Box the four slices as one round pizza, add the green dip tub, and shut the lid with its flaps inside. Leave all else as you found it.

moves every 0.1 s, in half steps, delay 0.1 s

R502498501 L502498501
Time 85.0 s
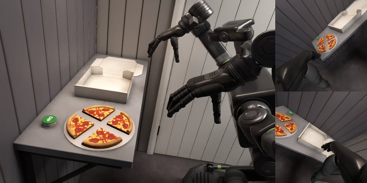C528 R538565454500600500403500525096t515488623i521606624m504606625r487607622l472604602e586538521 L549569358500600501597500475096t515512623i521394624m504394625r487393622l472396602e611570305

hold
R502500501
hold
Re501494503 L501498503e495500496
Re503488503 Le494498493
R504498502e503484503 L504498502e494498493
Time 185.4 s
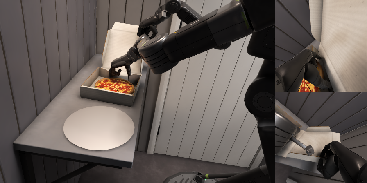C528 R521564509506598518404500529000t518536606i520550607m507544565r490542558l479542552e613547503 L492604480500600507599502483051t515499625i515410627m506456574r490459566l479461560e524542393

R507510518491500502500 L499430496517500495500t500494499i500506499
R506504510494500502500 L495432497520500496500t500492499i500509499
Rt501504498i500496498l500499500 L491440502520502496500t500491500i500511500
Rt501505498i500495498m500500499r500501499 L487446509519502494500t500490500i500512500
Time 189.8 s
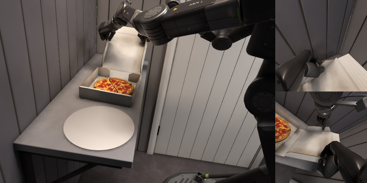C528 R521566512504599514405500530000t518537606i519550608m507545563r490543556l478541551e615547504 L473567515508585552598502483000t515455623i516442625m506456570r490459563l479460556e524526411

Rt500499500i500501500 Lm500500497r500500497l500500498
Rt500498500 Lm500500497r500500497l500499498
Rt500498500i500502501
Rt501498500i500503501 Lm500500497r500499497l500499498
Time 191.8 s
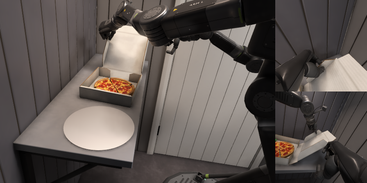C528 R544574501441580487427454551035t515513613i515583616m506544574r490540566l479539560e665568485 L474566513508585552598502483000t515455623i516442625m507455564r490458556l478458551e522526409

R496574483477512562500t503481511i501517509 L495488486
R474574485479512561500t503484505i501513502 L499492490
R461572486479512561500t501490501i501509500
R453568485479512561500t498495500
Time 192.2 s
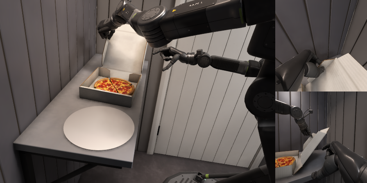C528 R539588498413546481454440566064t517493624i515602625m506544574r490540566l479539560e666572474 L473565511508585552598502483000t515455623i516442625m507455564r490458556l478458551e521527407

R456562486481512557500i500501500
R468540488488508537500t499499500
R488516492496504517500
hold
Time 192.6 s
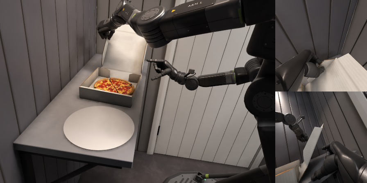C528 R532596496403519483475438575066t515491624i515601625m506544574r490540566l479539560e653573472 L473565511508585552598502483000t515455623i516442625m507455564r490458556l478458551e521527407

hold
hold
hold
hold
L502494499
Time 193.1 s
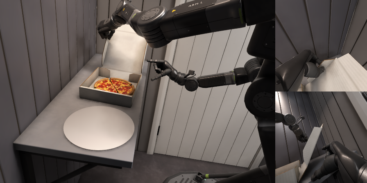C528 R532596496403519483475438575066t515491624i515601625m506544574r490540566l479539560e653574472 L473565511508585552598502483000t515455623i516442625m507455564r490458556l478458551e521527407

L503494497
hold
hold
hold
R475500495498502501500
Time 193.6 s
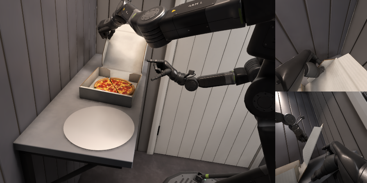C528 R532596496403519483475438575066t515491624i515601625m506544574r490540566l479539560e653574472 L473565511508585552598502483000t515455623i516442625m507455564r490458556l478458551e521527407

R448502495498502504500
R431502500
R433502508
R437496513
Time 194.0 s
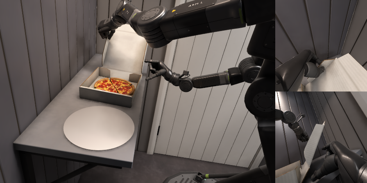C528 R522597495403517484477439575066t515491624i515601625m506544574r490540566l479539560e639573471 L473565511508585552598502483000t515455623i516442625m507455564r490458556l478458551e521527407

R447494509502500499500
R466492503510500499500
R486490496518498500500
R498490491521498500500
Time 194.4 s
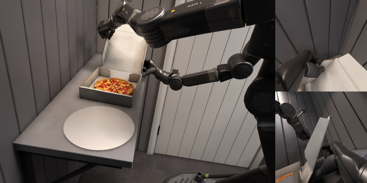C528 R512597496403517484477435573066t515491624i515601625m506544574r490540566l479539560e630570473 L473565511508585552598502483000t515455623i516442625m507455564r490458556l478458551e521527407

R499488493520498501500 Lt501493498i502509497m500500499r500499500
R499492493513498499500 Lt500498499i500503499
Lt500501500i500499500m500500501r500501500
Lt500501500m500500501r500501500
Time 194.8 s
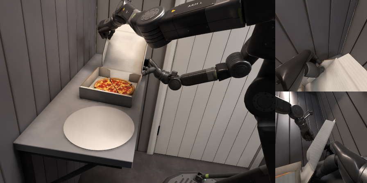C528 R512595495403518485476427564066t515491624i515601625m506544574r490540566l479539560e630570474 L473565511508585552598502483000t515456623i516442625m507455563r490457556l478458550e521527407

Lt500502500i500498500
Lt500502500i499498500
Ri500503499 Lt500503500i499496500
Lt500507500i499497500m500500502r500501502l500501502
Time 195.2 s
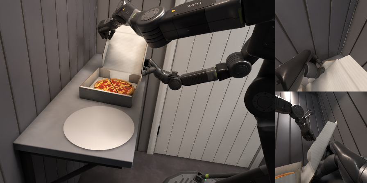C528 R512595495403518485476428565066t515491624i515601625m506544574r490540566l479539560e630570474 L473565511508585552598502483000t515458623i516439625m507455564r491458556l478458550e521527407

Ri500504499 Lt500508501i500499500r500501506l500501503
Lt500507501i500501500m500502505r500501505l501502506
Ri500503499 L500494494t500505501m500501504l501501503
Ri500502499 L496480477m500503505r499499504l500500502
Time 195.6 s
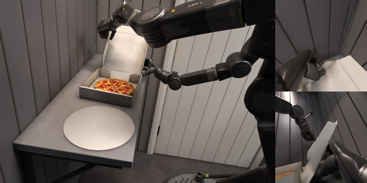C528 R512595495403518484476428565068t515491624i515604624m506544574r490540566l479539560e630570474 L473565511508585552598502483005t515466624i515437625m507456567r491460561l478460555e521527406

L493466453t500504500i500498500m500501504l500500502
Ri500501500 L495474425497500500500t500509500i500492500e461512425
L500498402t500514500i500487500r500500502e462522405
Ri501499501 L505522384494500500500t500512500i500488500m499499502l500500502e469530389
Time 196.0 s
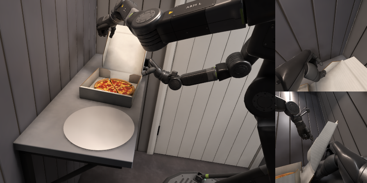C528 R512595495403518484476428565068t515491624i515605624m506544574r490540566l479539560e630570474 L473560500507585552599502483013t515473624i515433625m507458572r490459564l478460557e515529392

L510534375493500501500r500501501e477532379
R502498499 L512542368493500501500r500501501e483528374
Ri500499500 L515544368493500501500l501501501e490520373
L515542368t500501500
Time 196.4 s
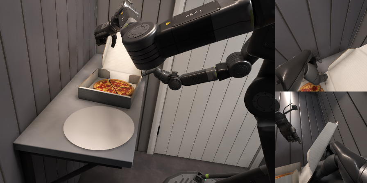C528 R512595495403518484476428565067t515491624i515602625m506544574r490540566l479539560e630570474 L475568475507587548599502484027t515483624i515423625m506457574r490460566l478460559e513535367

L516542369497502500500
L514540371
Ri500505499 L516540369
Ri501506498 L517540368e521468375
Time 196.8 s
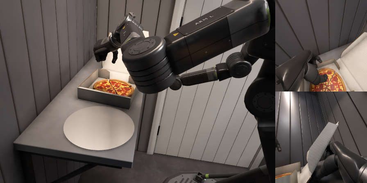C528 R512595495403518484476428565065t515491624i515599626m506544574r490540566l479539560e630570474 L480576449507588547599502483028t515483624i515423625m506457574r490460566l479461560e517535340

L519540372e523456384
Ri501504499 L517542376
L518546386
Ri500501500 L512550426
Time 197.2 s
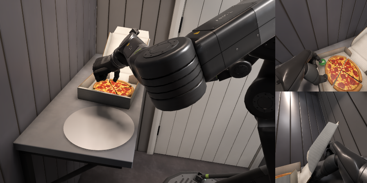C528 R512595495403518484476427564068t515491624i515605624m506544574r490540566l479539560e630570474 L484585423507588547599501483028t515483624i515423625m506457574r490460566l479461560e524526319

L508556467
Ri500499500 L504556499
Ri500499501 L505546514
Ri500499501 L507530523
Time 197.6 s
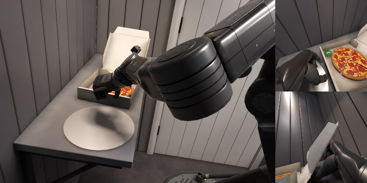C528 R512595495403518485476427565068t515491624i515604624m506544574r490540566l479539560e630570474 L486596417507588547599501483028t515483624i515423625m506457574r490460566l479461560e527529318

L508514525
Ri500498501 L506504519
hold
Lt502500500
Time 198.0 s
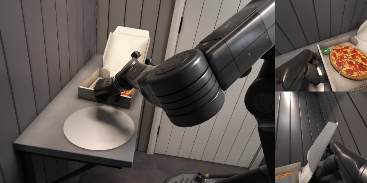C528 R512595495403518485476428565068t515491624i515604624m506544574r490540566l479539560e630570474 L487600420507588547598501483028t513483624i515423625m506457574r490460566l479461560e527533321

Lt503500500
Li499500500
R502492490508498501500i501499500
R503480473524494500500 Lt504500501
R501470462537490497500
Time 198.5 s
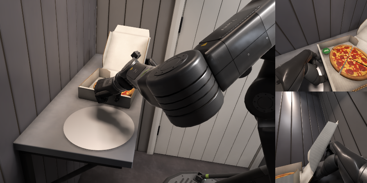C528 R512593492403519484475423559067t515491624i515603624m506544574r490540566l479539560e631570474 L487600420507588547598501483028t513483624i515423625m506457574r490460566l479461560e527533321

R498468462544486496500 Lt504500501
R493470461546480495500 Lt504500500
R489474460546478492500i501498501 Lt504500500
R486478457545476490500i502496501
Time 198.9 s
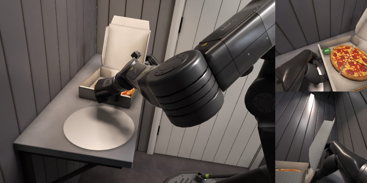C528 R511588484406527480468410529067t514491624i515603624m506544574r490540566l479539560e634569480 L487600420507588546598501483028t514483625i515423625m506457574r490460566l479461560e527533321

R486482457542474490500t501499500i501495502
R487486461542474490500t502499500i501495501
R491492468542472490500t503500500i501495501 Lt505500500
R492496475540472489500
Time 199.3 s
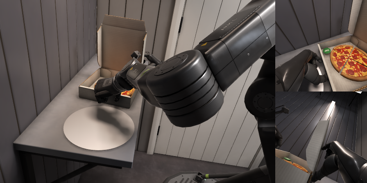C528 R509586475412539474461408494066t513490623i516598626m506544574r490540566l479539560e632565490 L487600420507588546598501483028t514483624i515423625m506457574r490460566l479461560e527533321

R493500480538470486500i501497501
R493502482532472485500t503501501i501497501 L503496503
R495502486527478485500i501496501
R495502488522482486500i501496501
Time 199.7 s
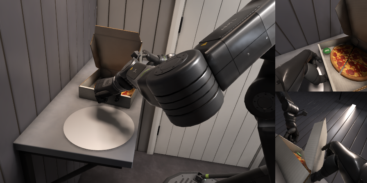C528 R508587472421553469457417465066t515489623i515597626m506544574r490540566l479539560e627556501 L487600420507588546598501483029t515484624i515423625m506457574r490460566l479461560e527533321

R496502490519484486500t502502501i501496501
R494502490519486486500i501496501
R495504488518488484500
R494504490518488484500 L501494489t505499500
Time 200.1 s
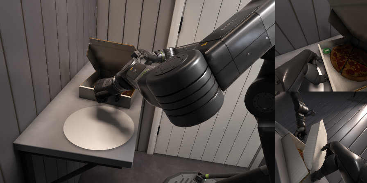C528 R507588469430565470454427449064t515490624i516595626m506544574r490540566l479539560e622548507 L487600420507588546598501483029t515483624i515423625m506457574r490460566l479461560e527533321

R495504491517488483500 L498488464500502500500
R492504491517490483500t502502501 L495482446498504501500
R493504492515492481500 L495478443496504501500t497500500
R494504490517494483500 L501474459490502504500t496500500
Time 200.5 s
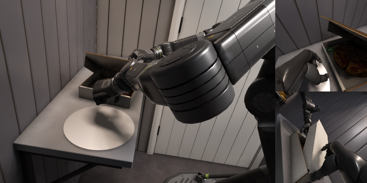C528 R506590468440576474451440437063t516490624i516594627m506544574r490540566l479539560e615538512 L487597411508589545598501481028t519483624i515423625m506457574r490460566l479461560e528525314

R495506491520496483500i500499500 L504472478481502506500
R492508491521498482500 L508468493474500507500
R492508494521498482500 L507466499470500508500e482490519
R492508494521500482500t500502500 L511466501468500509500
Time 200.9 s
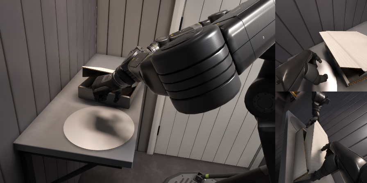C528 R505592466450585485446456428063t517491624i516594627m506544574r490540566l479539560e606527513 L487592408505595530598501480028t516483624i515423625m506457574r490460566l479461560e526521315

R493508492521500482500i499500500 L510466499470500508500
R495506494520500483500t499501500 L510474499476500505500
R496504495518502487500
R497506497515502490500
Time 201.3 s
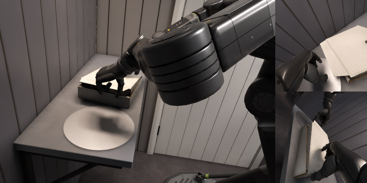C528 R503594466459591498442472423062t516491624i515594626m506544574r490540566l479539560e597515511 L489587407502599514598501480028t516483624i515423625m506457574r490460566l479461560e523522318

R499506496512502489500t499500500
R499504498509502492500t499500500
Ri501500500
R501498502502500499500
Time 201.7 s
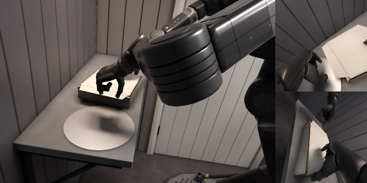C528 R503595466463593505440480422063t515491624i515594626m506544574r490540566l479539560e592509507 L488587407502599514598501480028t516483624i515423625m506457574r490460566l479461560e523522318

R503498500i500501500
Rt500499500
Rt500499500 L503496500
hold
L503496500
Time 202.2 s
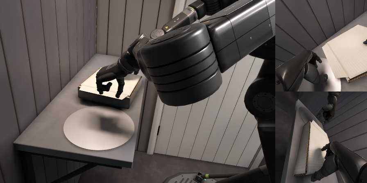C528 R503595466464593505440480422064t515490624i515595626m506544574r490540566l479539560e592509507 L489587407502599514598501480028t516483624i515423625m506457574r490460566l479461560e523522318

R503498500 L504496502
hold
Ri501501499
hold
hold
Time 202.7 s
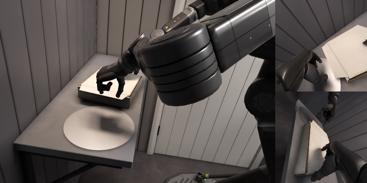C528 R503595466464593505440480422064t515490624i515595626m506544574r490540566l479539560e592509507 L489587407502599514598501480028t516483624i515423625m506457574r490460566l479461560e523522318

hold
Ri500500501
Ri500498501
hold
Ri500497500
